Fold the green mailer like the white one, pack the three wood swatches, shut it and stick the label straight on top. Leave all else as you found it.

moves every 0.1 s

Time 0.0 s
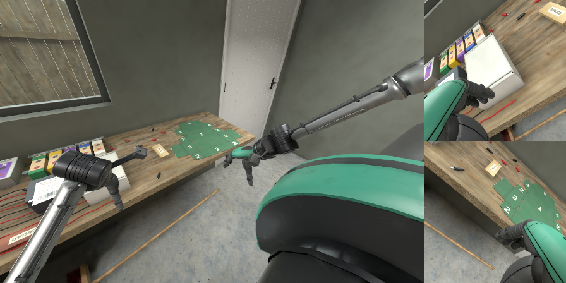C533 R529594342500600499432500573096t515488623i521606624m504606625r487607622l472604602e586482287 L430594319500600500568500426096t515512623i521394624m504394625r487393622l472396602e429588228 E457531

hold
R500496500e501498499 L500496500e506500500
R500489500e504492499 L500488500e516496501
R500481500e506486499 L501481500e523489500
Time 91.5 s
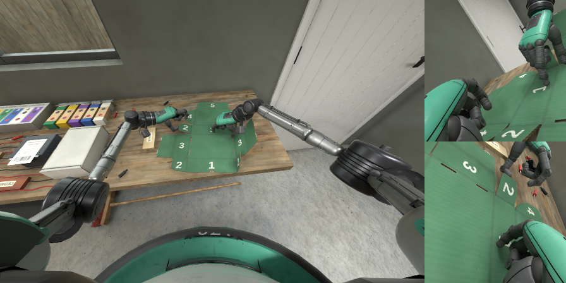C551 R511626363503600509405500532053t514501624i514594625m506544572r490541564l479540558e585567289 L466620375556580523433560455032t515485607i516421608m506456574r490460566l478461560e423584275 E501550

L515493502t503498500
L515499502499500501500
L513502503497499507500
L514503504494498513500
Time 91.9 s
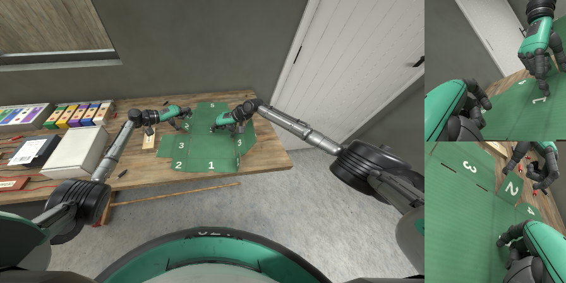C551 R511626363503600509405500532052t515502624i514595625m506544572r490541564l479540558e585567289 L470618375556580522433559455030t518484607i516421608m506456574r490460566l478461560e423585275 E501550

L517500505493497517500t500500501
L521497504492497519500
L525497504492497519500t499500500
L525501504493497518500
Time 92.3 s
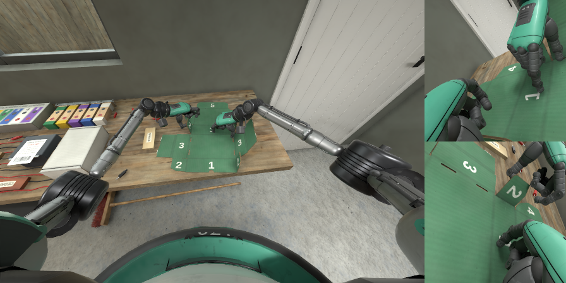C551 R511626363503600509405500532052t514501624i514594625m506544572r490541564l479540558e585567289 L478617375531594514422534447031t517485608i516421608m506456574r490460566l478461560e422582278 E501550

L520503505494495513500
L514504505495492507500t499500500
L511506505496490504500
L509507505497490504500
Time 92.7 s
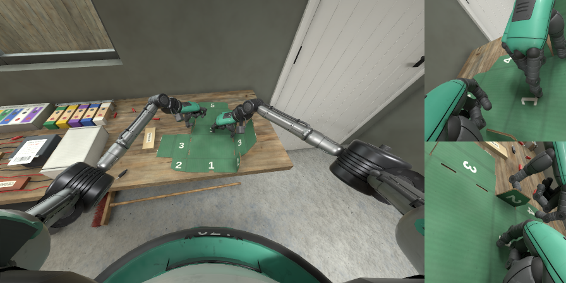C551 R511626363503600509405500532052t514501624i514594625m506544572r490541564l479540558e585567289 L484618376517598510425520437031t516485608i516421608m506456574r490460566l478461560e425580282 E501550

L509508505497490504500
L508508505498489504500
L508509504498489504500
L507510504498489504500
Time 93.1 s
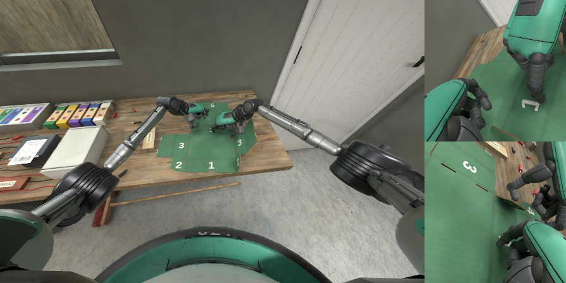C551 R511626363503600509405500532052t514501624i514594625m506544572r490541564l479540558e585567289 L487621377510599509434514426031t515485608i516421608m506456574r490460566l478461560e427581282 E501550

L508514505498487503500
L508517505499485503500e510505498
L507516504500489502500e507504498
L504511503
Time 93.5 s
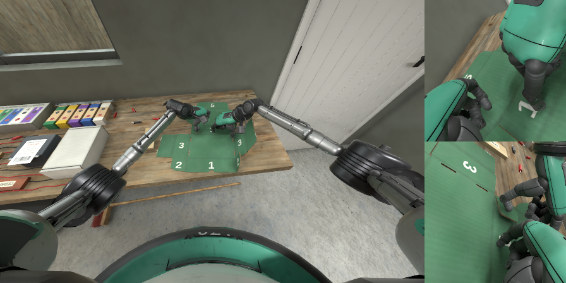C551 R511626363503600509405500532052t514501624i514594625m506544572r490541564l479540558e585567289 L489625377506599509446510416031t515485608i516421608m506456574r490460566l478461560e431582281 E501550

L502507503
L500502503500501500500
L496493502500507500500
L491484501499513500500t501500499
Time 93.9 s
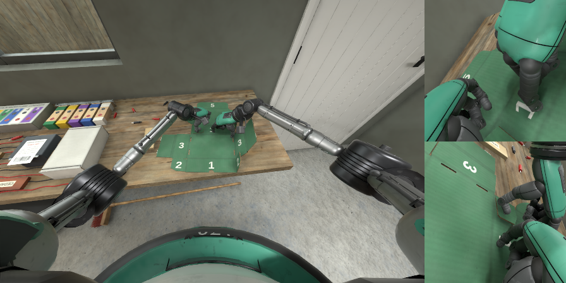C551 R511626363503600509405500532052t514502624i514594625m506544572r490541564l479540558e585567289 L490626377505599509445511417031t516485608i516421608m506456574r490460566l478461560e431582281 E501550

L489485501499515500500
L491491501499514499500
L492495501500513499500t500501500
L491495501500513500500
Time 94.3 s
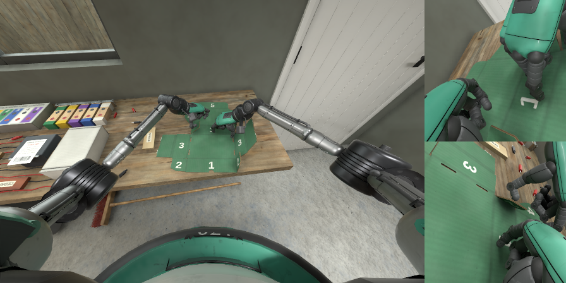C551 R511626363503600509405500532052t514501624i514594625m506544572r490541564l479540558e585567289 L486620376508599508430511430031t516485607i516421608m506456574r490460566l478461560e426579283 E501550

L486497500499514500500
L483498500499514500500
L481501501499510500500
L483503502
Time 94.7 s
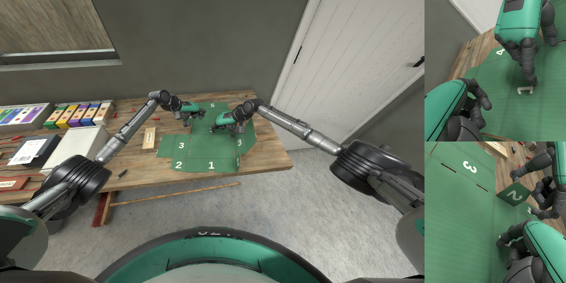C551 R511626363503600509405500532052t514501624i514594625m506544572r490541564l479540558e585567289 L480619375508599507418511443031t516485607i516421608m506456574r490460566l478461560e423577284 E501550

L489504503
L496503503
hold
hold
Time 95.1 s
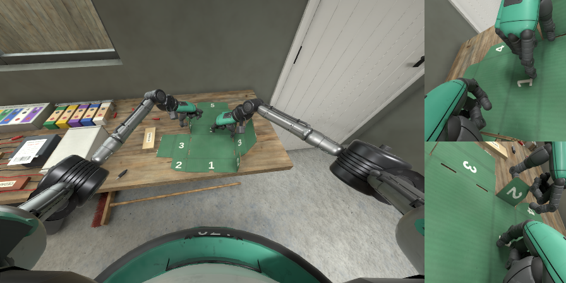C551 R511626363503600509405500532052t514501624i514594625m506544572r490541564l479540558e585567289 L477619375508599506418510444031t516485607i516421608m506456574r490460566l478461560e422576284 E501550

hold
R505506499 L500489503t499500501i499500501
R505494497497502497500 L499476500
R503488493497509499500 L496470489500503500500
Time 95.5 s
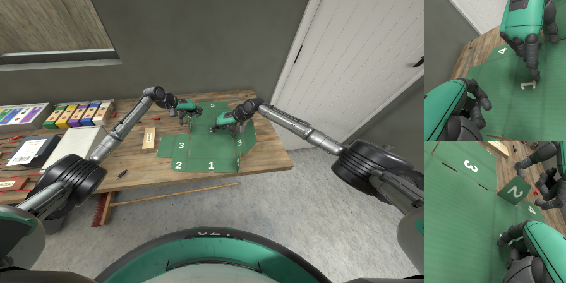C552 R512625362505600507406502533051t515503624i515594625m506544572r490541564l479540558e586566287 L477615375508599506418510444032t515485608i516421609m506456574r490460566l478461560e421575283 E501550

R500486486497515501500t500499500i500498500m500500502r500500502l500500501 L492474472500506500500
R498491481497519502500 L487485456500509500500
R498495480497520502500i500501500r500499501 L485497448500510500500
R498499482497520502500 L484504447499511500500
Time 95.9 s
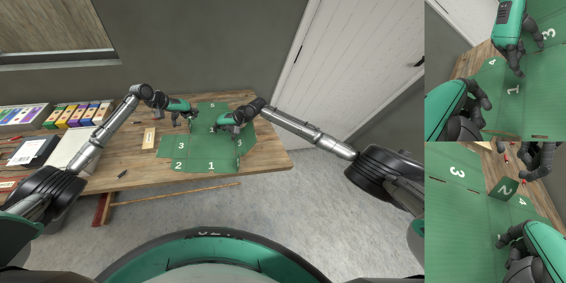C551 R512621356504600503416501555050t515502624i515592625m506544574r490541566l478540559e592566284 L472608360509599506413510453032t515485608i516421609m506456574r490460566l478461560e410577274 E501550

R499500484497519503500l501499501 L484506448499511500500
R499500484498519503500 L484506448499511500500
R499500483498520503500 L484507447499511500500
R499500482497520503500 L484510448499511500500
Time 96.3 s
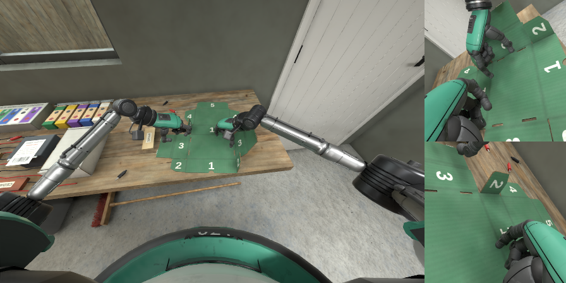C552 R511621349500600499434500575051t515502624i515592625m506544574r490540566l479539560e595569278 L466610338509599505406510466032t515485608i516421609m506456574r490460566l478461560e397577259 E501550

R499500482497520503500 L485517454499510499500
R499501482497519502500 L488532470
R498501483497519502500 L492544487499503500500
R499503483497519503500 L496542497
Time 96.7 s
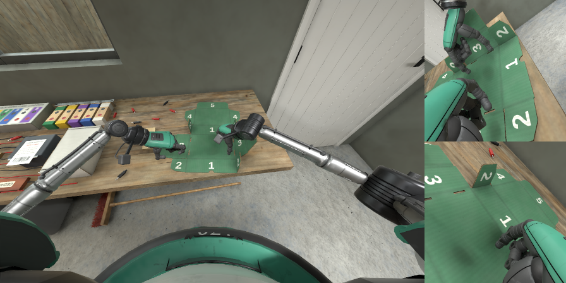C551 R511621342495600496457502590051t515502624i515592625m506544574r490540566l479539560e596573274 L461621326510599503404511475032t515485608i516421609m506456574r490460566l478461560e392576248 E501550

R499506484498519503500 L499532500
R500514488498514502500e497509492 L500521500
R499520492499508501500e496507495 L500513499
R500521496 L499507500
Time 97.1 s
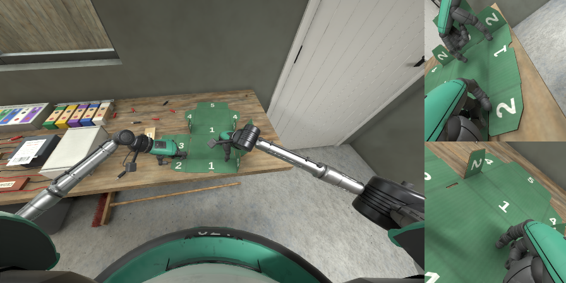C551 R510625337490599496476502597050t515502624i515591625m506544574r490540566l479539560e595577271 L461630326510599503404510475031t515485607i516421609m506456574r490460566l478461560e394578248 E501550

R500519498499501499500 L500506500
R501519499
Lt502502502
Rt501501501
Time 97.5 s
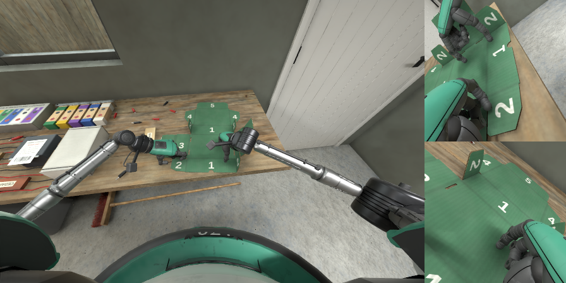C551 R510626338490599498477500597051t514501624i514591625m506544574r490540566l479539560e595578271 L461630327509600504404510475030t514484607i516421609m506456574r490460566l478461560e394579249 E501550

Lt503503502
hold
Ri502502500 L504505502
Rt502502500 L510505503t503503503
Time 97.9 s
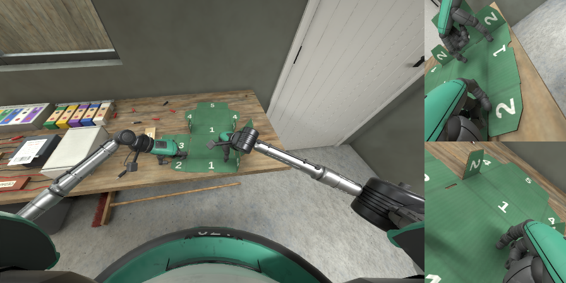C551 R510626338490599498477500597051t514501624i514591625m506544574r490540566l479539560e595577271 L461630327509600504404509475031t515485607i516421609m506456574r490460566l478461560e394579249 E501550

L514505503
Ri502502501 L512506502
L509506501t502502502
Ri502502501 L507506501
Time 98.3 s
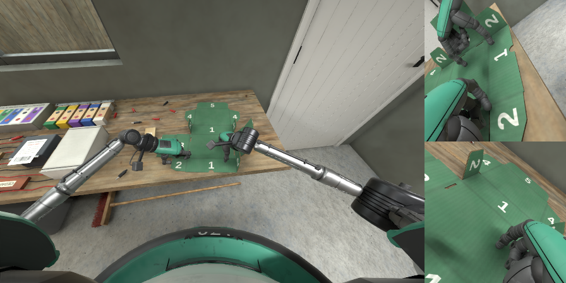C551 R510626338490599498478500597051t515501624i515591626m506544574r490540566l479539560e595578271 L465630327509600504404509475033t516487608i516421609m506456574r490460566l478461560e396580251 E501550

L505504501499500495500t502501502
Rt502502501 L504501501498500487500
Ri502503500 L503499501498500482500t502499502
Rt502503501 L502497501499500479500t503498501
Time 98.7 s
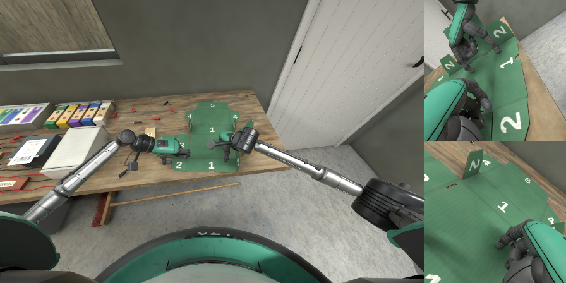C551 R510626338490600498478500597051t515501624i515591626m506544574r490540566l479539560e595577271 L466628327524597503406524475035t515489610i516421609m506456574r490460566l478461560e397581249 E501550

L502496501499500479500t503497500
L503494501499500479500t503496499
L504491501499500480500t503495499
Ri503504500 L505487501499500480500t503494498
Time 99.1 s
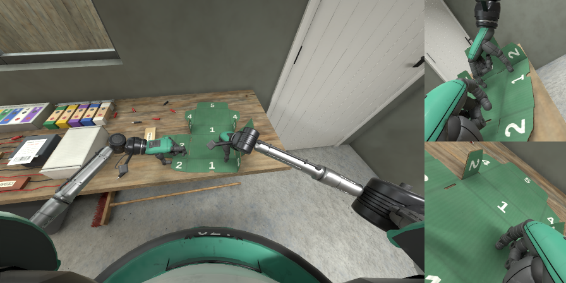C551 R511626338490600498478500597051t514501624i515590626m506544574r490540566l479539560e596577271 L466624327549587502415548476036t515490611i516421609m506456574r490460566l478461560e399584245 E501550

Rt503504500i503505500 L509485502499500484500t503493498
Rt504504500 L514485501499500490500t502492497
L518489501t501492497
Ri503505500 L519496501t500492498
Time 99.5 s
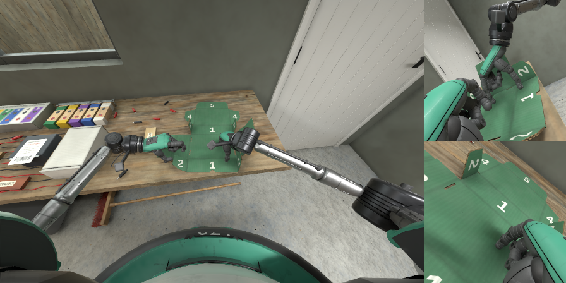C551 R511626338491600498478499598051t513501624i515591626m506544574r490540566l479539560e596577271 L468618327557582502421556476032t517486607i516421609m506456574r490460566l478461560e401585244 E501550

L520503502499500503500
Rt506503501 L522509502499500510500
L521504504501499513500t499499501e494493509
Rt506503501 L519495503501499513500t499500501
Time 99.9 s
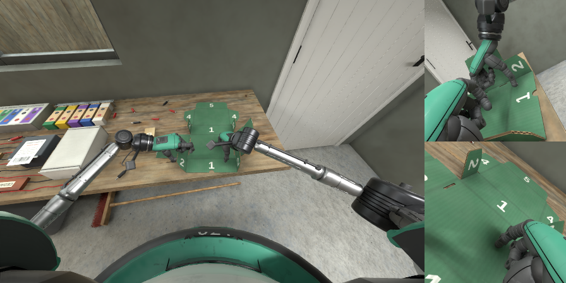C551 R510626338490599498477500597051t514501624i517592626m506544574r490540566l479539560e595577271 L475619326545589502414544476028t517482607i516421609m506456574r490460566l478461560e399584246 E501550

L520493502500499509500t499501501
Rt506504501 L523494502t499501501
Ri501503499 L524499502499498501500t499501501
L523503504498495500500t500501501
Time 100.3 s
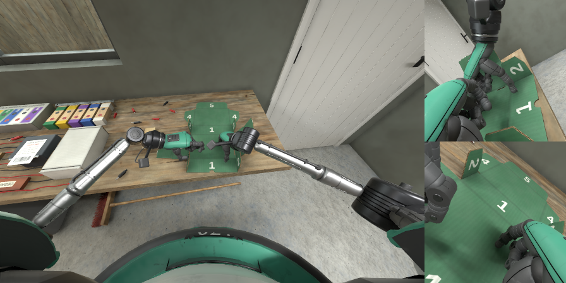C551 R510626338491600498477500597051t514501624i516592625m506544574r490540566l479539560e595577271 L484617326540592502412539473030t515484609i516421609m506456574r490460566l478461560e400584250 E501550

Ri500503499 L520507505497492500500t500501500
L518510504497490499500
Ri500503500 L516514504497490500500
Rt507504501 L513517504497490500500
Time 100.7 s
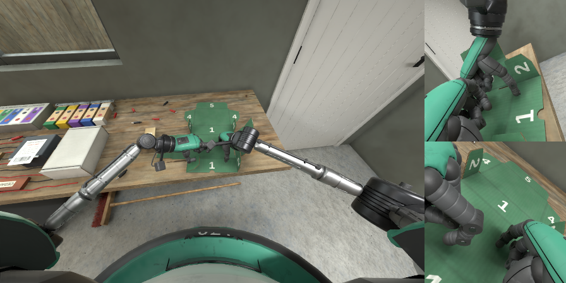C551 R510626338491600497477501597051t514502624i516593625m506544574r490540566l479539560e595577271 L492621328539592504416538461031t515485608i516421609m506456574r490460566l478461560e404587250 E501550

L510515504498493500500t501501500
Rt508504501i500502501 L506513503499496500500
L503508502
hold
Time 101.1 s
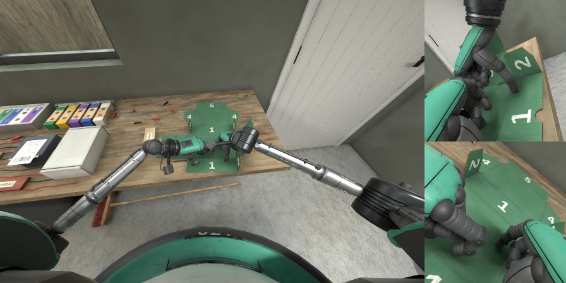C551 R510626338490600498477500597051t514502625i515592626m506544574r490540566l479539560e595577271 L494625328539592505418537456032t516486608i516421609m506456574r490460566l478461560e407589249 E501550

Rt508505500 L496497502500502500500
L491488502501505500500
L485481502503508500500
Rt509505501i500502500 L481482500503511499500
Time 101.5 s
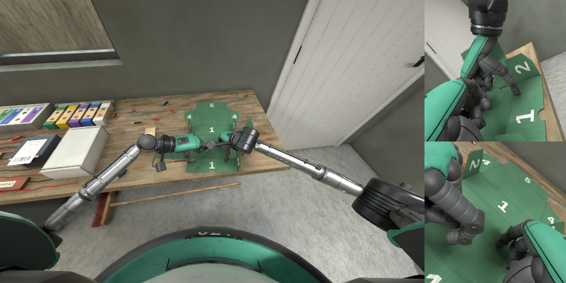C551 R510626338490600498477500597051t514502624i515592626m506544574r490540566l479539560e595577271 L490619327539592504415538463032t516486608i516421609m506456574r490460566l478461560e404587250 E501550

L478488500503511499500
L477493501502510500500
L478498501501507500500
L480501503
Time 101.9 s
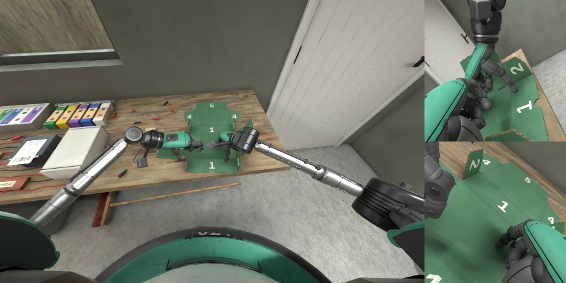C551 R510626338490600498476500597051t514502624i515592626m506544574r490540566l479539560e595577271 L481616326540591502412540475032t516486608i516421609m506456574r490460566l478461560e400583250 E501550

L486504503
Rt510505500 L493503503
Ri500502499 L498502502
hold
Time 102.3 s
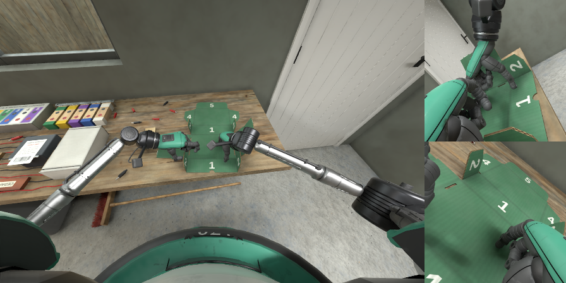C551 R510626338490600498477500597051t517502624i515592625m506544574r490540566l479539560e595577271 L479617326540591502412540475032t516486608i516421609m506456574r490460566l478461560e399582249 E501550

hold
Rt507504501i500501500
Rt505503501
hold
